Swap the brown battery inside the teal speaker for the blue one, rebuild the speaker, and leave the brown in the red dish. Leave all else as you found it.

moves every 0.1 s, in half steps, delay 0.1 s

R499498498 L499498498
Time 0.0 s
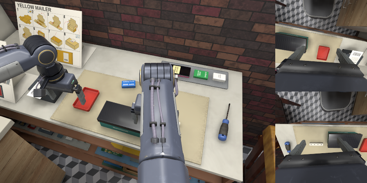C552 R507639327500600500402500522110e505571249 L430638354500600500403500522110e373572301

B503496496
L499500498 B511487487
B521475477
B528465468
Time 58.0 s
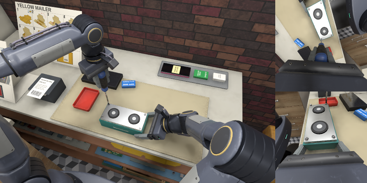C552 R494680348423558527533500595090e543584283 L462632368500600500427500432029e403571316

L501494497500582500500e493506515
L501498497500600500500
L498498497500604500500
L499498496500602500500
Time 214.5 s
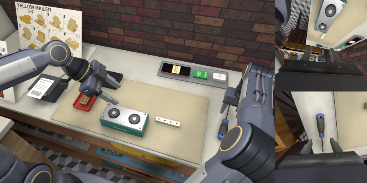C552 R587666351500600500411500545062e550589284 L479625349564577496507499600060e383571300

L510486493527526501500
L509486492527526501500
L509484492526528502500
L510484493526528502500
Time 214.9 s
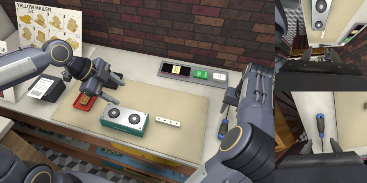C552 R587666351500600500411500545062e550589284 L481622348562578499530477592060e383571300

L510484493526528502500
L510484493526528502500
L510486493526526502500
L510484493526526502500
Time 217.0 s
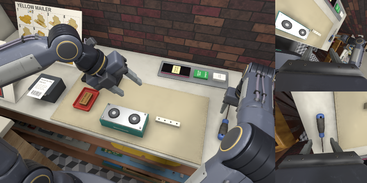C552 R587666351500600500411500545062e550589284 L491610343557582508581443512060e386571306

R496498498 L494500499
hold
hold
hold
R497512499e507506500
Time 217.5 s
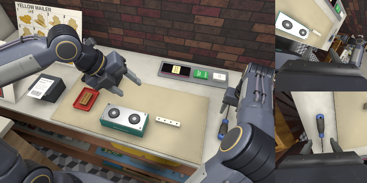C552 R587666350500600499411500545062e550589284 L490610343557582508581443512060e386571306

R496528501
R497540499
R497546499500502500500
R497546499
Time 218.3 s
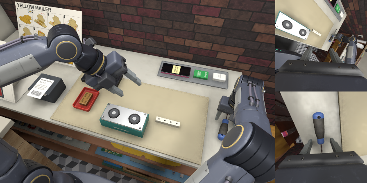C552 R587681351500600499411500545062e552593287 L490610343557582508581443512060e386571306

hold
hold
R499498498502500499460
R499498498502500499460
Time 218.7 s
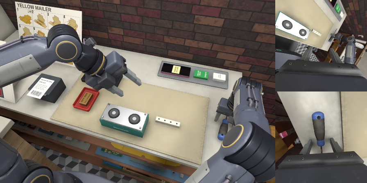C552 R587684351500600500411500545062e553593287 L490610343557582508581443512060e386571306

R499498498500500500460
hold
R497498499500500500460
R497498499500500500463
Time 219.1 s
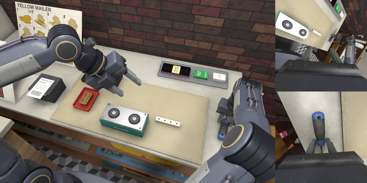C552 R587684351500600500411500545030e553593287 L490610343557582508581443512060e386571306

hold
R499498498
hold
hold
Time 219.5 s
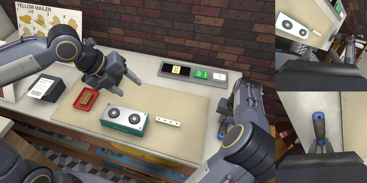C552 R586684351500600500411500545026e553593287 L490610343557582508581443512060e386571306

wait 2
R499476498
R499452498
R497430499
R494418499
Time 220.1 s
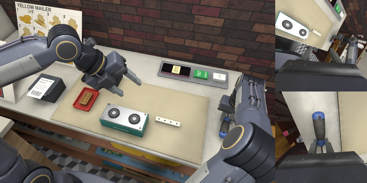C552 R586675351500600500411500545026e551591285 L490610343557582508581443512060e386571306

R482412498499506506500
R464418498498512511500
R443438495497518517500
R423458494494524523500
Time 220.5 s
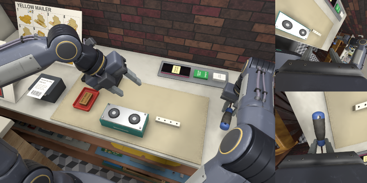C552 R579658350493600499415494553026e548586282 L490610343557582508581443512060e386571306

R416468495493526525500
R418474493491526523500
R415474493490526524500
R418474493488526525500
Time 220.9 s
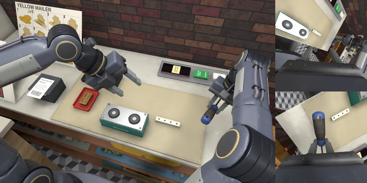C552 R561652349474597496430484569026e545584281 L490610343557582508581443512060e386571306

R418476493488526525500
R418474493488524525500
R418474493485524525500
R418474493484524523500
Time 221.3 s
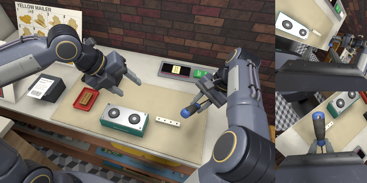C552 R546647348458591494445480581026e543582279 L490610343557582508581443512060e386571306

R416472495483524524500
R419472495483522524500
R418472493481522522500
R418472493480522524500
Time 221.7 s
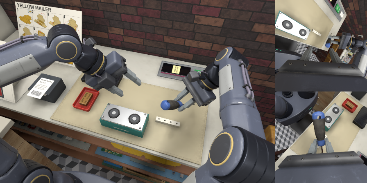C552 R525641347440579491467486593026e540580278 L490610344557582508581443512060e386571306

R421472494480520524500
R421472494479518522500
R429476493481516518500
R441478495482514517500
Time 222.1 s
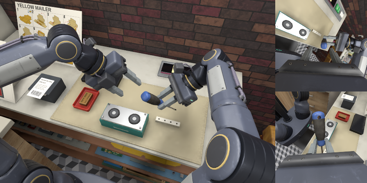C552 R510636346428568489480495598026e539579278 L490610344557582508581443512060e386571306

R466486497491508511500
R487494499
hold
R499498498500500500500
hold
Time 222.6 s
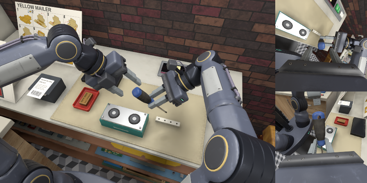C552 R504634346423562488486500599026e538578277 L490610344557582508581443512060e386571306

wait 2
L509514499
L517528500e509504528
L526538502
L528542505
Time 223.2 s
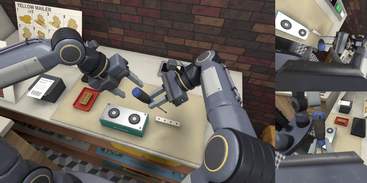C552 R504634346423562489486500599026e538578277 L492614344557582508581443512060e387572309

L531544503500500500500
L530544501
L527540501
L520530501
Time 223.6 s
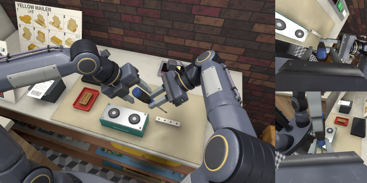C552 R504634346423562489486500599026e538578277 L500624345557582508581443512060e392573318

L512518499
hold
L499498498
L499498498500500500460
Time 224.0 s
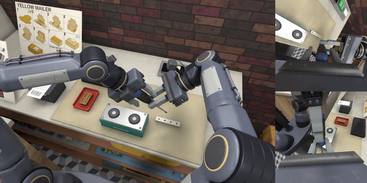C552 R504634346423562489486500599026e538578277 L502628345557582508581443512060e393574319

L499498498500500500460
L499498498500500500460
hold
L499498498500500500460
L499498498500500500465
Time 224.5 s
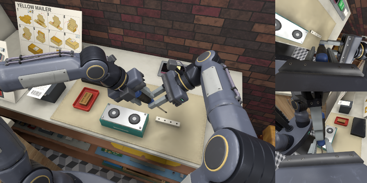C552 R504634346423562489486500599026e538578277 L502628345557582508581443512035e393574319

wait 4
R499498498500500500519
hold
hold
hold
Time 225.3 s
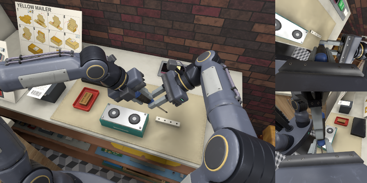C552 R504634346423562488486500599032e538578277 L502628345557582508581443512029e393574319

hold
hold
R507494500500500500525
R520482501
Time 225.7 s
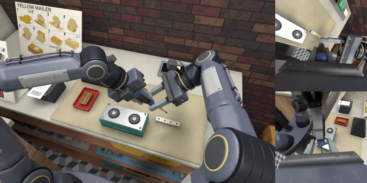C552 R504633346423562488486500599059e538578277 L502628345556582508581443512029e393574320

R536476502500502500540
R549476505502506499540
R540504502502514499500 L489496502499500506500
R509548496500522500500 L474494508498500518500
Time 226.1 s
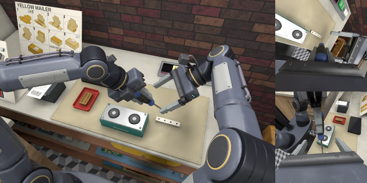C552 R513630347423563492489500599106e539579277 L502628345556582508582443512029e393574320

R487580492501528502500 L461494514497500527500
R480588492501528502500 L456492518495500532500
R479590490501528502500 L452490518495500535500
R479592490501528504500 L451488517495500535500
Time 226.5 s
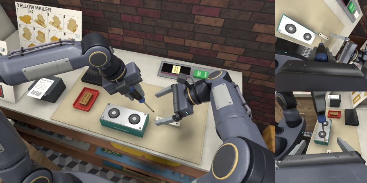C552 R510647346422562508509500600110e540578272 L493626349537593505592462513029e396574322

R480586492501526504500 L451490517495500532500
R482582491501524504500 L452490518497500534500
R484570491501520504500 L454488517497500534500
R491550494501512504500 L460490516496500529500
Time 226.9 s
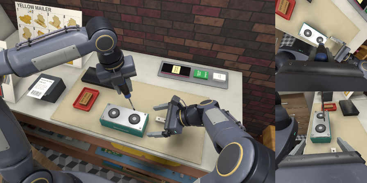C552 R506668344422558524530500595110e543580273 L482624353510600501598490514029e403576327

R495530496501506502500 L468492510498500521500
L485494503500500510500
R499500498
hold
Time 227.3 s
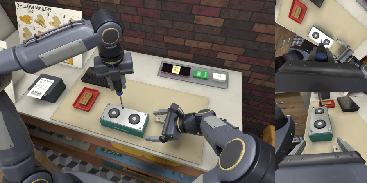C552 R505672344422557527532500595110e544581275 L478623355500600500599500514029e405576328

hold
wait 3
R483508504500502500500 L478504496
R470518509 L455508495
R461522510 L436510491
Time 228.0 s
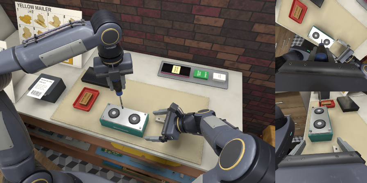C552 R503673345423557527533500594110e544582277 L475624355500600500599500514029e401575326

R461524510 L427514489
R464524511 L433512490
R472520509 L451508492
R483510504 L475504495
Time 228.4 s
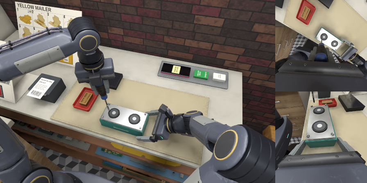C552 R496678347423557527533500594110e544584281 L462626353500600500599500514029e392573318

L491500497
hold
R501500497500500500460
R501500497500500500460
R499500498500500500460
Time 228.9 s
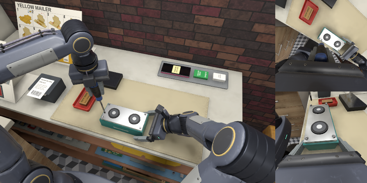C552 R494680348423557527533500594110e544585283 L459627353500600500599500514029e390573315

R499498498
R499498498500500500460
R500498500500500500460
R499498498500500500490
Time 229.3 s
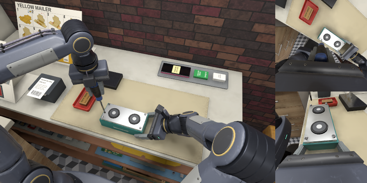C552 R494680348423557527533500594090e544585283 L459627353500600500599500514029e390573315

R499500498499500498490
R500500500499500498490
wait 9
R499500498 L499498498500486500500
L499498498500472500500
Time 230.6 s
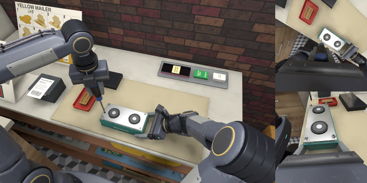C552 R494680348423557527533500594090e544585283 L459627353500600500599500514029e390573315

L501498497500466500500
L501498497500466500500
L499498498500466500500
L498500497500466500500
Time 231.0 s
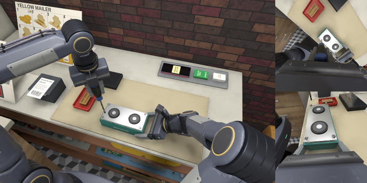C552 R494680348423558527533500594090e544585283 L459627353500600500593500537029e391573315

L491506494500470500500
L483514492500474500500
L481518494500480500500
L487518495500488500500
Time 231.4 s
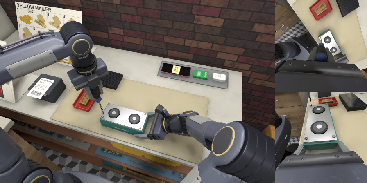C552 R494680348423558527533500594090e544585283 L457629352500600500582500557029e390572313

L495518496500494500500
L498516497
L498510497500500500500
hold
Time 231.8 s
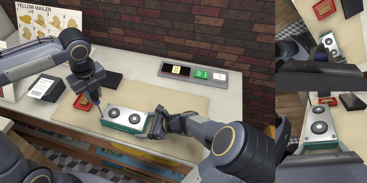C552 R494680348423558527533500594090e544585283 L456632351500600500578500562029e388572311

hold
R499500498499500498500 L497508499498518501500
L498508501498536501500
L498506501498542501500
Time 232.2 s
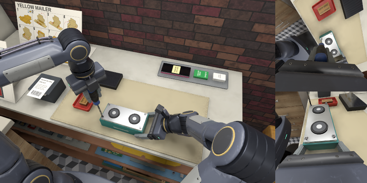C552 R494680348423558527533500594090e544585283 L456632351500600500581500558029e388572311

L497506499500546500500
L497506499500562500500
L497506499500578500500
L498506501500586500500
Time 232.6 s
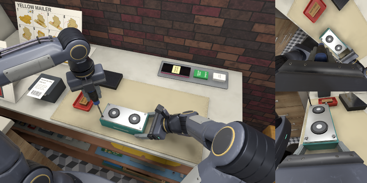C552 R494680348423558527533500594090e544585283 L456632352500600500599500517029e388572312

L498506501500580500500
L500506500500550500500
hold
L499506498
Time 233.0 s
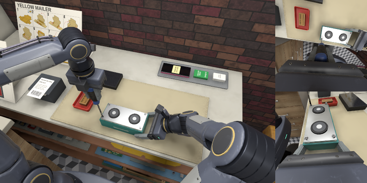C552 R494680348423558527533500594090e544585283 L456632352500600500596500473029e388572313

hold
L499504498
L499498498
L499490498500494500500
L499490496500458500500
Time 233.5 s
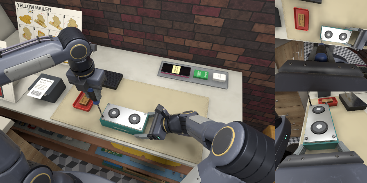C552 R494680348423558527533500594090e544584283 L456632352500600500596500473029e388572313

L499494496500418500500
L499496496500402500500
L502498496500398500500
L502498496500396500500
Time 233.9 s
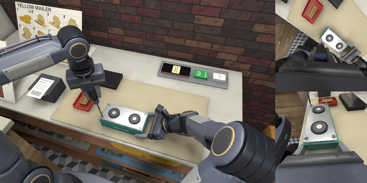C552 R494680348423558527533500594090e544584283 L456631352500600500591500541029e388572311

L502500496500396500500
L501498497500396500500
L502498496500398500500
L503498498500398500500
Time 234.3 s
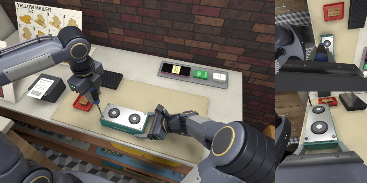C552 R494680348423558527533500594090e544584283 L456631351500600500536500593029e389571311

L502500499500396500500
L503500501500396500500
L501498502500396500500
L501498502500398500500
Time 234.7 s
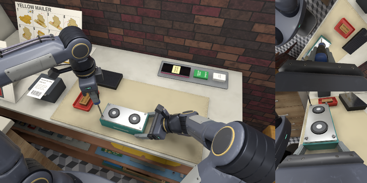C552 R494680348423558527533500594090e544584283 L457631352500600500459500591029e390571310

L500498500500398500500
L500498500500396500500
L500498500500396500500
L498500501500396500500
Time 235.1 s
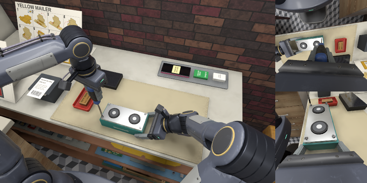C552 R494680348423558527533500594090e544584283 L457631352500600500411500545029e391571310

L498500501500396500500
L498498501500396500500
L498498501500398500500
L496498501500398500500
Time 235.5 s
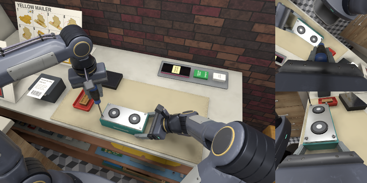C552 R494680348423558527533500594090e544584283 L457631353500600500405500468029e392571310

L497498499500396500500
L497498499500396500500
L496500498500406500500
L496506498502442499500
